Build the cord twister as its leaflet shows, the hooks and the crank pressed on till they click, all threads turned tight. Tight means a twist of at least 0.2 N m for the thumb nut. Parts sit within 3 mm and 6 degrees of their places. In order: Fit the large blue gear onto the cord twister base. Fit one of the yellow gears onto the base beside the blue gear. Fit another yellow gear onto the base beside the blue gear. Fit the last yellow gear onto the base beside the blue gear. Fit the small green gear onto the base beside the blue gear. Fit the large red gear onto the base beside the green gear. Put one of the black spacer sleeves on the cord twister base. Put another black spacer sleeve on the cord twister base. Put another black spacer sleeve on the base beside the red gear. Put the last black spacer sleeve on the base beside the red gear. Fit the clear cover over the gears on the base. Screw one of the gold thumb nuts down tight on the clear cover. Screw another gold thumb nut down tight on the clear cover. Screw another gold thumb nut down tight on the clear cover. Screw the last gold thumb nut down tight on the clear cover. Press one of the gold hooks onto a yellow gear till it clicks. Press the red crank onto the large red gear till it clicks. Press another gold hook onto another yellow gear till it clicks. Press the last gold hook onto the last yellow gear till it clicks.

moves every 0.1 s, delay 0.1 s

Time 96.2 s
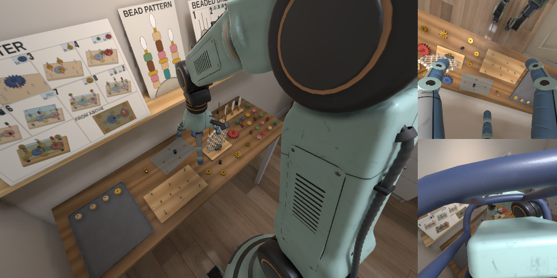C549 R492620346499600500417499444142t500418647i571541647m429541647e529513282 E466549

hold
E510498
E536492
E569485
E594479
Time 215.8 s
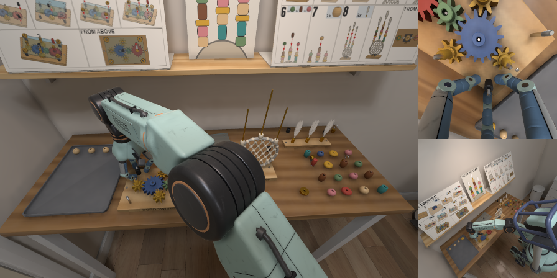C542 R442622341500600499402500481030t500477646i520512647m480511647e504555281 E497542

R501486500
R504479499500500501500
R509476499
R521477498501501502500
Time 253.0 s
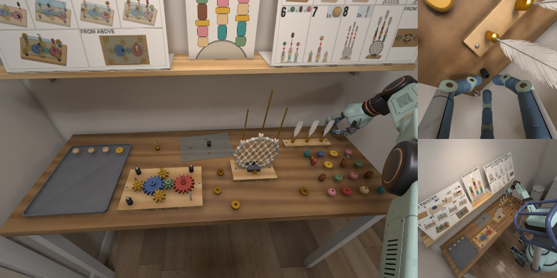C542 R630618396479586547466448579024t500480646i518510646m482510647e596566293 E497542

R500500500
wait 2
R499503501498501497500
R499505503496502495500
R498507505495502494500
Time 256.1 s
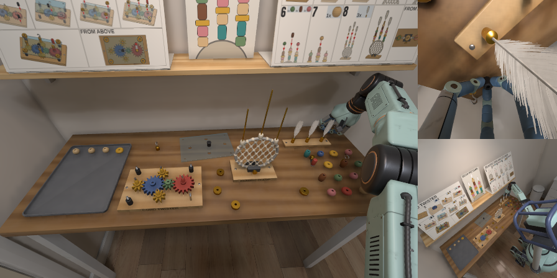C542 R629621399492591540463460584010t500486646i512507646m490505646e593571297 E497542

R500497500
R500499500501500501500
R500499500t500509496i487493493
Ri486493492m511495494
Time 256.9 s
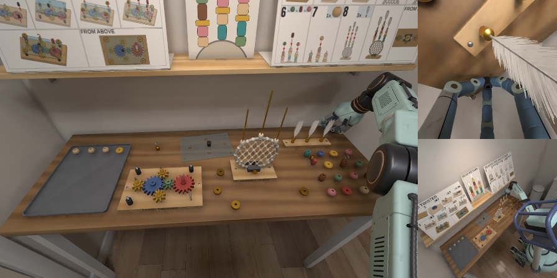C542 R629620399489590543464456582010t500487646i512507646m490506646e594571297 E497542

R505499493500500501500
R508497486
R510496480500499502500
R509495475
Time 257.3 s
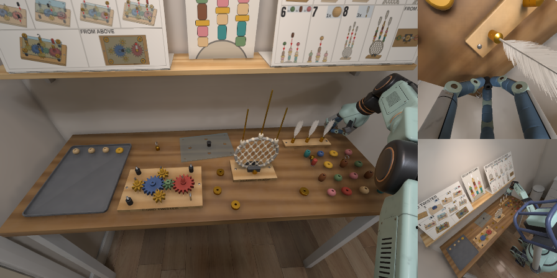C542 R631619395487589543464456582010t500487646i512507646m490506646e594566295 E497542

R508496474499499501500
R502495473499499501500
R496494470499499501500
R485492467498499501500
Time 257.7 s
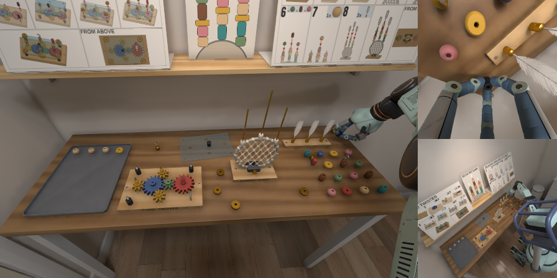C542 R633617383485589543464455582010t500487646i512507646m490506646e593555288 E497542

R474492466
R465493468497500499500
R462493472m511496494
R458494473497500499500
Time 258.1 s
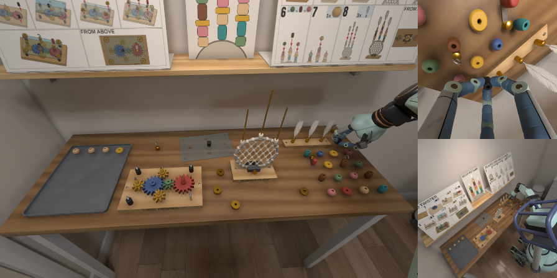C542 R621614369485590541463457582010t500487646i512507646m490506646e582538278 E497542

R452495471497500500500
R448495469496500500500
R449495470496500499500
R448496470497500499500
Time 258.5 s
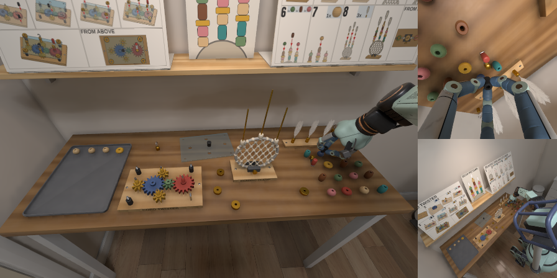C542 R598612355487592537463461584010t500487646i512507646m490506646e565522262 E497542

R446496469497500499500
R444496470497500499500
R444496471496500500500
R444496473496500500500
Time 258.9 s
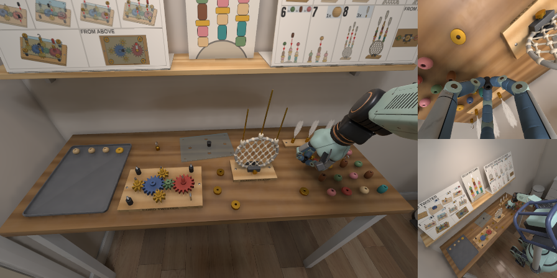C542 R577611343489593534463464586010t500487646i512507646m490506646e556516250 E497542

R445496475497500499500
R443496477497500499500
R444497480497500500500
R443497483496500500500
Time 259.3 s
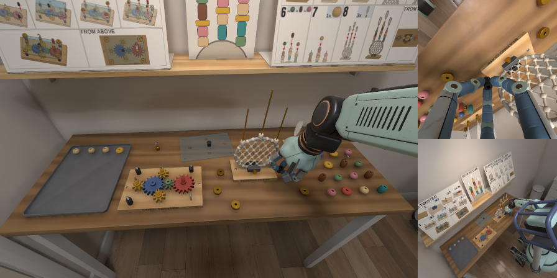C542 R550609331491595530463469588010t500487646i512507646m490506646e553512234 E497542

R441497485496500500500
R438497485496500500500
R435497486496500500500
R436497487496500500500t501510495i486491491m510496495
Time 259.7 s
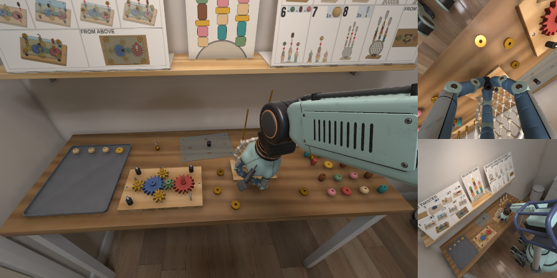C542 R527608324493597525463474589010t500487646i512507646m490506646e555512233 E497542

R436497488497500499500
R437497488497500499500
R440498488496500500500
R450501490
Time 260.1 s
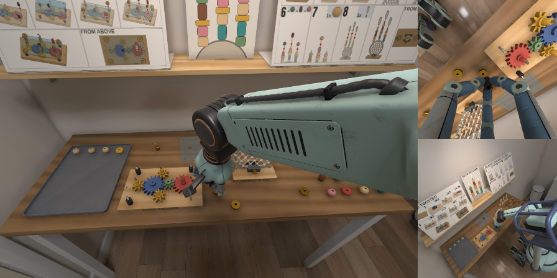C542 R501607318496598521463479591010t500487646i512506646m490506646e553513241 E497542

R464506493498499500500
R481508497
R492507500499500501500
R498504500
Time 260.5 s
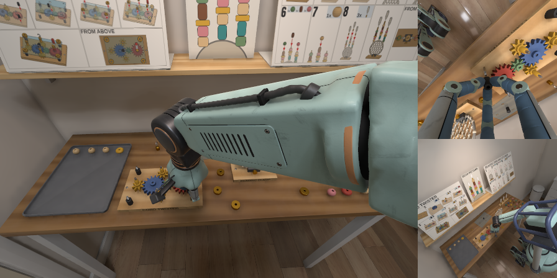C542 R488609316496598518462482591010t500487646i512506646m490506646e547516247 E497542

R500502500
hold
hold
hold
R501503500
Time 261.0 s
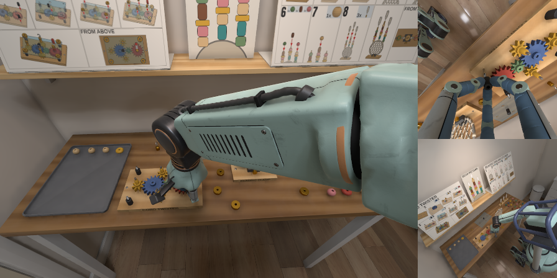C542 R487610316495598518463482591010t500487646i512506646m490506646e547516248 E497542

R501507500
R501508500
R501508500
R500511500
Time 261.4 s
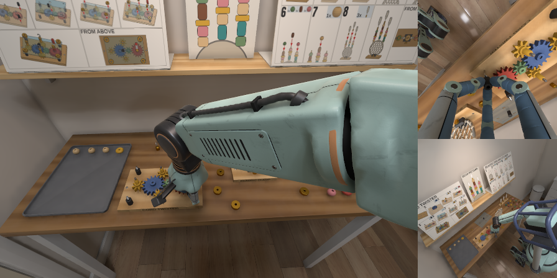C542 R488613316495598518463482591010t500487646i512506646m490506646e546516248 E497542

R500516499
R500518499
R500516499
R500512499
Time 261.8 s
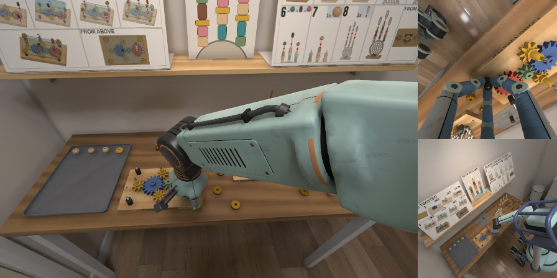C542 R488619316495598518463482591010t500487646i512507646m489506646e545517250 E497542

R500507499
R500503499
R500502499
hold
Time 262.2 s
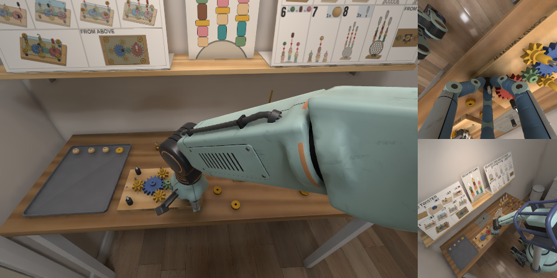C542 R488622316495598518463481591010t500487646i512507646m489507646e544517251 E497542

hold
Rt501509495i485492491m510496495
hold
Rt501507497i489493494m507497497
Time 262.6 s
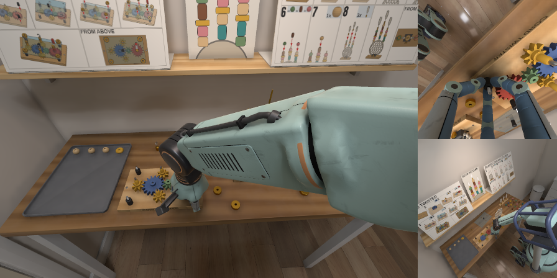C542 R488622316495598518463482591010t500488645i512507646m489507646e544517251 E497542

Rt500502499i496497498m503499499
Rt500499500i501500500m499500500
Rt500497500i503501500m498501500
Rt500495500i504502500m496502500
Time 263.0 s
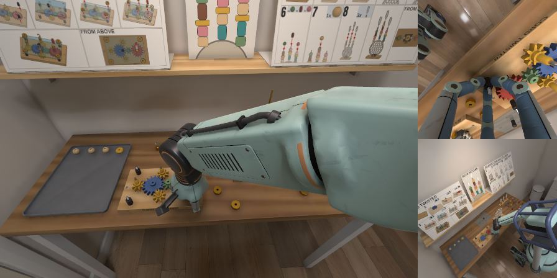C542 R488622316495598518463482591013t500486646i513509647m488507646e544517251 E497542

hold
Rm497502500
Rt500498500i502500500m498501500
Rt500498501i501500500m498501500
Ri501500500
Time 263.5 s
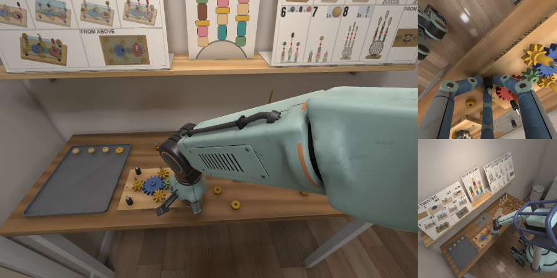C542 R488622316495598518463482591023t500481646i517510647m484510646e544517251 E497542

R500498500
R500492500
R500485501
R502476502501502500500
R507471505501507501500
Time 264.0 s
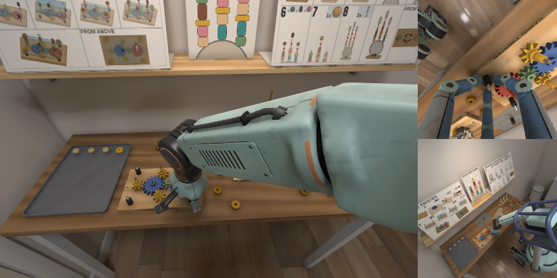C542 R488618316495598518463482591024t500480647i517510647m483510646e545517250 E497542

R518474514502518506500
R528479523502529510500
R531487526502533510500
R528493525502531510500
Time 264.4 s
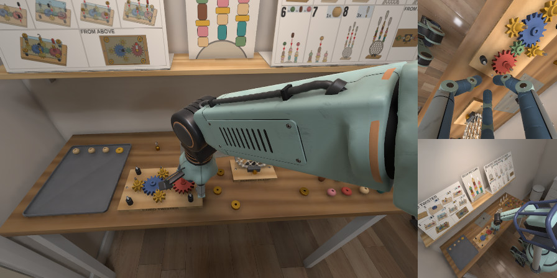C542 R495607321492597522489478597024t500480647i517510647m483510646e550515245 E497542

R521497519502523508500
R515499513502515505500
R507500506501508502500
R502500502
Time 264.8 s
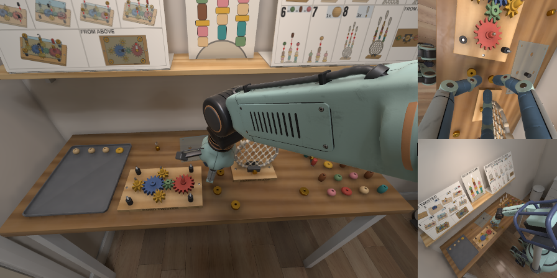C542 R505605330490596527526476594024t500480647i517510647m483510646e552514243 E497542

hold
hold
B502502500
B508508500
B517516500
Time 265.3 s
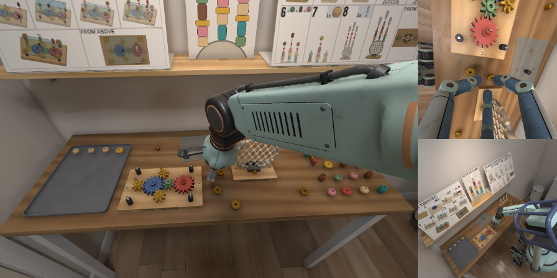C542 R505605331490596528529476593024t500480647i517510647m483510646e551514244 E497542

R499501501500500500500 B525524501
B529528501
B530530501
B529528501
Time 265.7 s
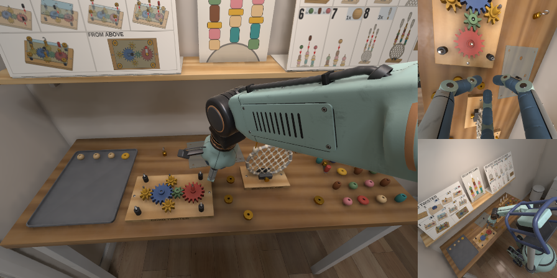C542 R505605331490595528529476593024t500480647i517510647m483510646e552514243 E497542

B525524500
R500500500 B517517500
B508509500
hold
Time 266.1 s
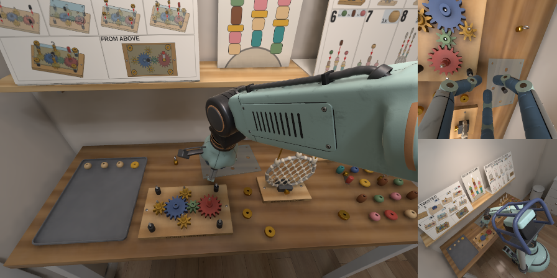C542 R505605330490596528528476593024t500480647i517510647m483510646e552514243 E497542

hold
hold
hold
hold
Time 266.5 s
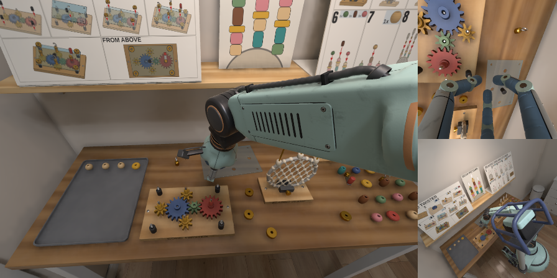C542 R505605331490595528528476593024t500480647i517510647m483510646e552514243 E497542

R505503506500503501500
R510506515500506502500
R517511526501510503500
R524515534501513505500
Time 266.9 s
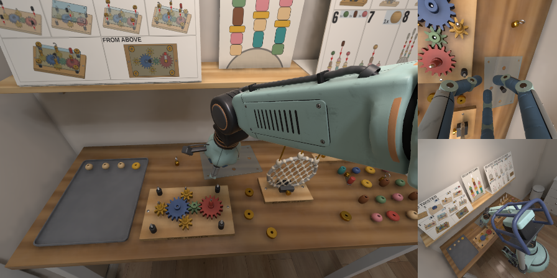C542 R509608337490595529537477590024t500480647i517510647m483510646e550515247 E497542

R528518539501515506500
R529519540501516506500
R525517533501513506500
R518512523501508504500
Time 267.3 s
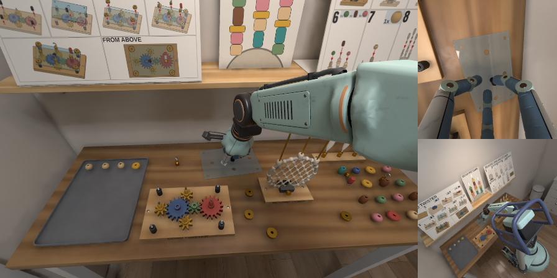C542 R520615352488594531556481581024t500480647i517510647m483510646e549518255 E497542

R510507512501504502500
R505504506500502501500
R502501502500501501500
R501500501
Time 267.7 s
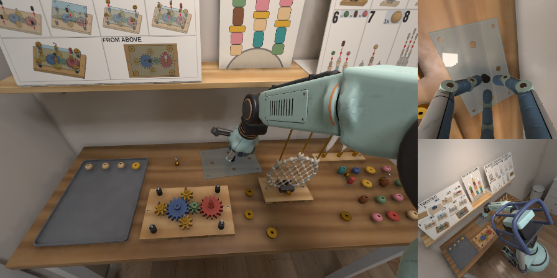C542 R524618357486594532561483577024t500480647i517510647m483510646e549521261 E497542

hold
hold
R499507501498500498500
R498514503495500497500
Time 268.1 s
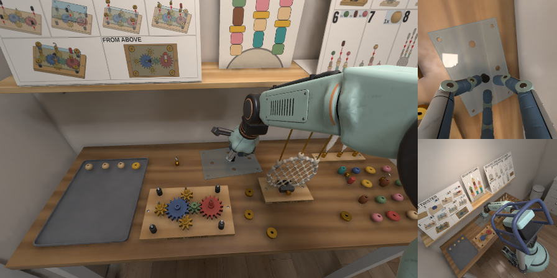C542 R524619357487594531561483577024t500480647i517510647m483510646e548521262 E497542

R498517504494500497500
R498516504494500498500
R499510502496500499500
hold
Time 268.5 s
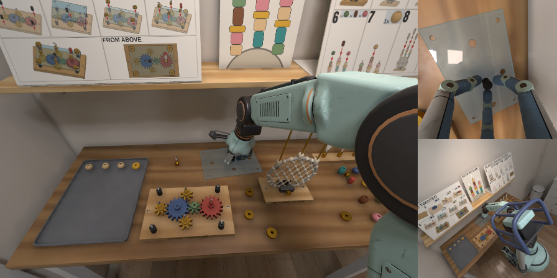C542 R523625358490596524561487578024t500480647i517510647m483510646e547525267 E497542

hold
R500500500t500499500
Rt500505500i496498500m504497500
hold
Rt500505500i496497500
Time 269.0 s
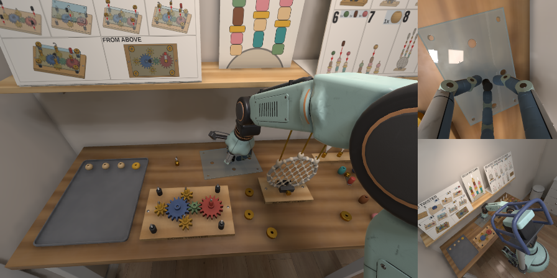C542 R523625358490597524561487578021t500482647i516509647m484509647e547525268 E497542

Rt500505500i495497500m504498500
Rt500505500m504498500
Rt500504498i495497497m505497497
Rt500509495i488493493m512493493
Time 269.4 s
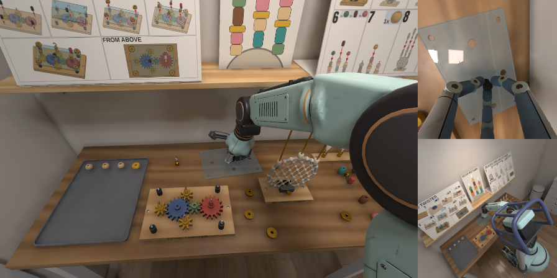C542 R523625358490597524561487578014t500486648i513508648m487508647e547525268 E497542

Rt500514492i482489488m518489488
R500499499t500514492i482489488m518489488
R501493497502500500500i482490488
R502487493504500500500
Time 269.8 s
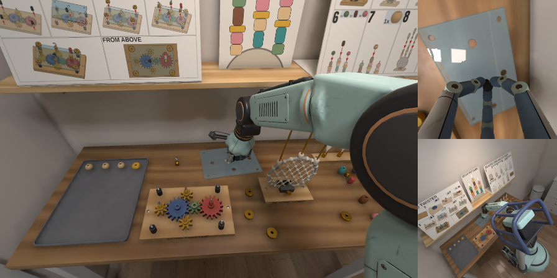C542 R523624358490596525561486578011t500487646i512507646m488507646e547524267 E497542

R503484491505500500500
R503483491505501501500i484491490
R502487493
R501493496502500500500
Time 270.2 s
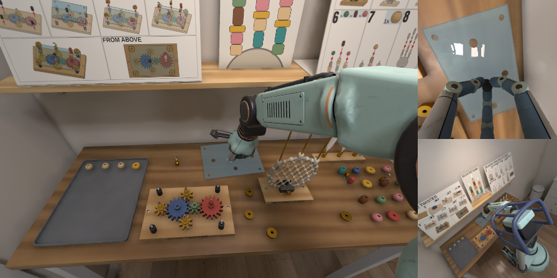C542 R524618355489594531562482577011t500487646i511507645m488507646e549520260 E497542

R500497499
hold
hold
hold
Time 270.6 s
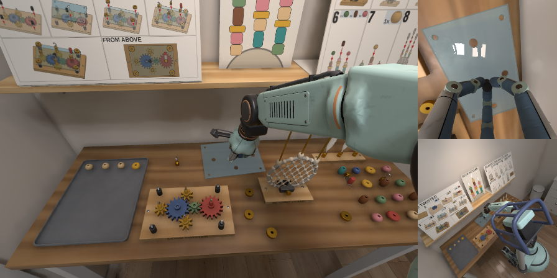C542 R524617354489594532561481577011t500487646i511507645m488507646e549520259 E497542

R497494497500495499500
R494488493500490497500
R491481489499484494500
R488478487499478493500
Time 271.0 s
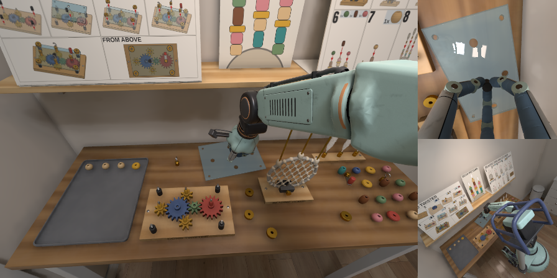C542 R523614352489595531552479583011t500487646i511507645m488507646e549519257 E497542

R487478487499478493500
R488480488499478494500
R487481487498475493500
R485480483498470491500
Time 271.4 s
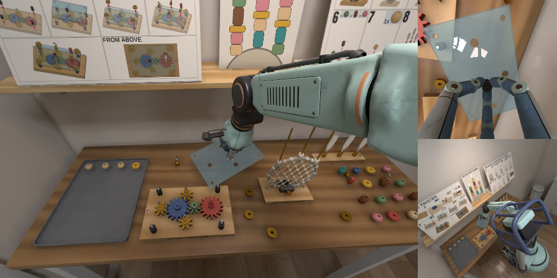C542 R517605346490596526519476595011t500487646i511507645m488507646e549517253 E497542

R484481482498467491500
R483484481497464491500
R483489481497463491500
R483493481497464492500
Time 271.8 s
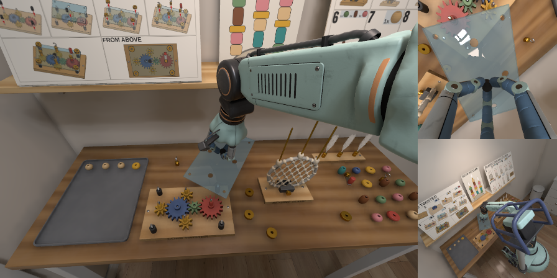C542 R510597338492598518466480592011t500487646i511507645m488507646e549516250 E497542

R483495482496464492500t500514492i485491491m516489489
R483497482496463493500
R482499482496462494500
R483501482495464494500
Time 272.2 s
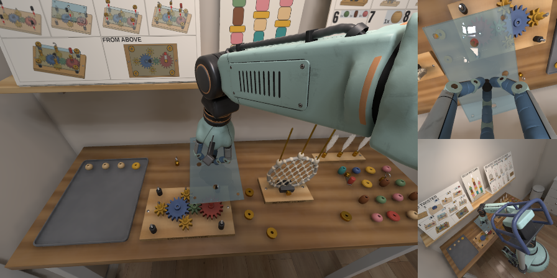C542 R503596329495599510421490560011t500487646i511506645m488506646e548516249 E497542

R483502482495463495500
R482503482495462496500
R483504482494462497500
R482505482493462497500
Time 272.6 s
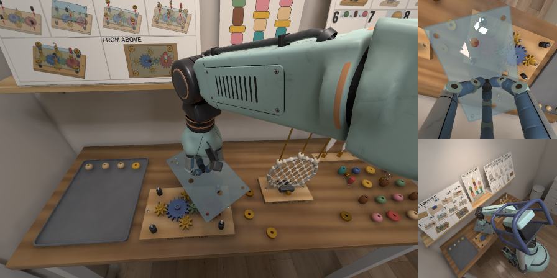C542 R496597321499600502400499508011t500487646i511506645m488506646e546517251 E497542

R482507483493463498500
R483508483493463499500
R484510483494464499500
R485512485494467500500
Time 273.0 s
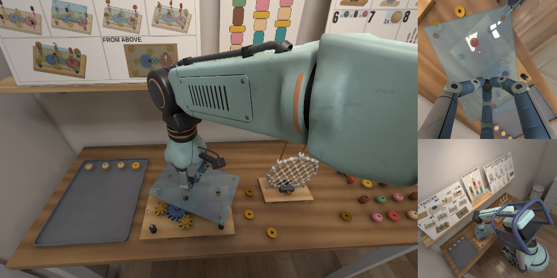C542 R488600314504600493411500454011t500487646i511506645m488506646e542519254 E497542

R488513488494475501500
R492514492496483501500
R496510496498492500500
R499506498499497500500
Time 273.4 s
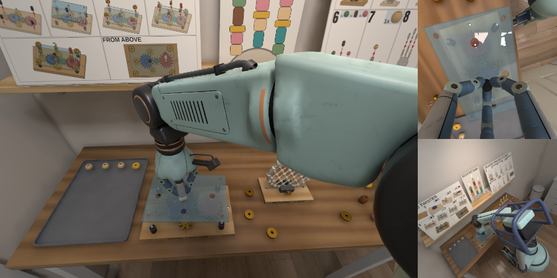C542 R484606309506599488431496427011t500487646i511506645m488506646e538520257 E497542

R500503500
hold
R500500500
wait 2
R499503500500499500500
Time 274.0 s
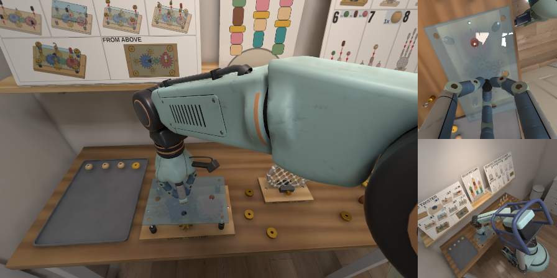C542 R484607309507599487432495427011t500487646i511506645m488506646e537521257 E497542

R499506499500497500500
R499507499
R500507500
R500507500
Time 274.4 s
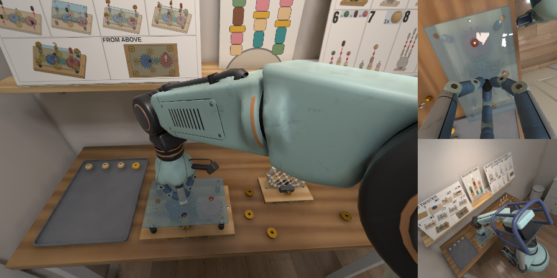C542 R483609308507599487434495425011t500487646i511506645m488506646e537521258 E497542

R500507500
R500506500
R500506500t499515492i486491492m516488489
R500507500
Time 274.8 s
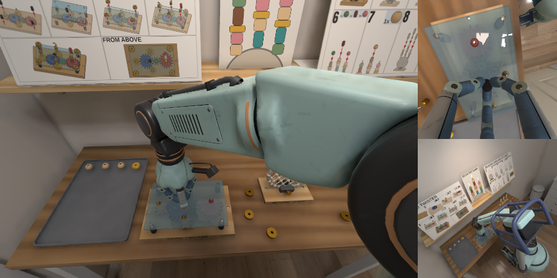C542 R483613309507599487434495425011t500487646i511506645m488506646e536521258 E497542

R500507500
R500506500
R500504500
R500502500
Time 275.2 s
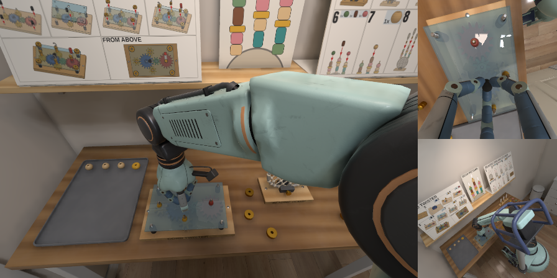C542 R483616309507599488434495425011t500487646i511506646m488506646e536522259 E497542

R500501500
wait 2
Rt500508496i493495496m509494495
Rt500501500i499500500m501500500
Rt500498500i502501500m498501500
Rt500496500i503502500m497502500
Rt500489500i509505500m491505500
Rt500487500i511507500m488507500
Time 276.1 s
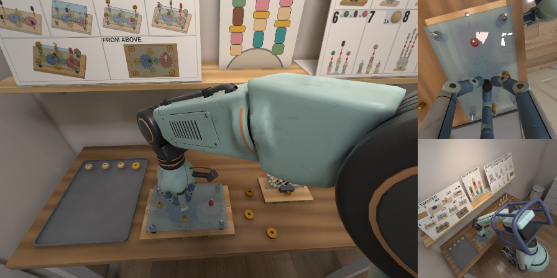C542 R483616309507599488434495425017t500483646i514508646m485508646e535522259 E497542

Rt500490500i509505501m491506501
Rt500494500m493505501
Rt500499500
Ri502501500m496503501
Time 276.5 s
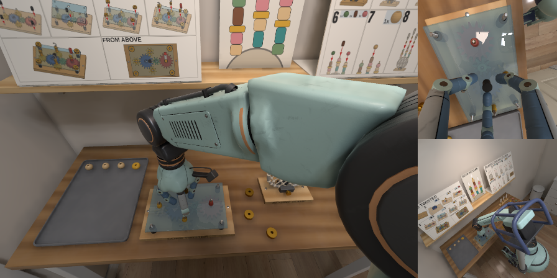C542 R483616309507599488434495425039t500471646i523513646m477513646e535522259 E497542

Rt500501500
Rt500501500i501502500
R500497500
R500490500i501502501m497502502
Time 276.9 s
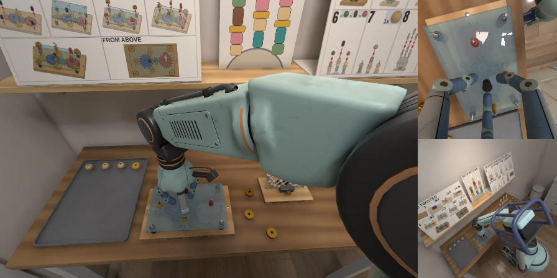C542 R483616309507599488434495425040t500472646i524513646m475515646e535522259 E497542

R504482499500499500500i501500500m500500501
R511474498501497500500i500499500m502498500
R527476497502493502500m503498499
R547486495502488504500
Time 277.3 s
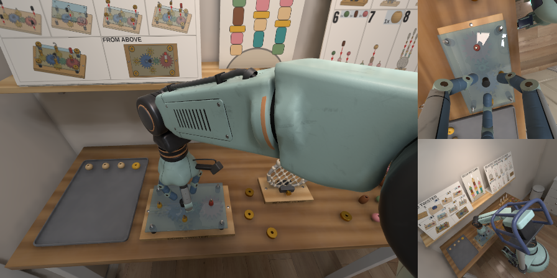C542 R487607308507599489437496422041t500472646i524514647m474515647e539520256 E497542

R560497493503486504500
R561507493504485503500
R556516495504485502500
R551524498503487502500
